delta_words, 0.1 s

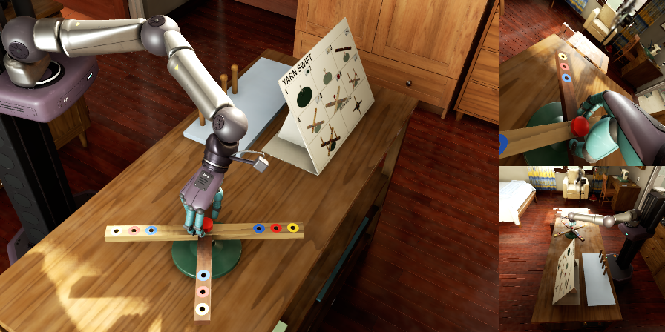R -82 872 716, 0 100 2, -58 2 -82, 44, tips 15 18 124, 24 76 126, 6 77 125, -10 41 61, -22 40 55. Camera 979, 1 69 72, 100 -2 0

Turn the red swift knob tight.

R left 2 up 3 away 1 tipnear 1 ccw 31 close 1t500500500i500500500m500499500r500500503l500500502
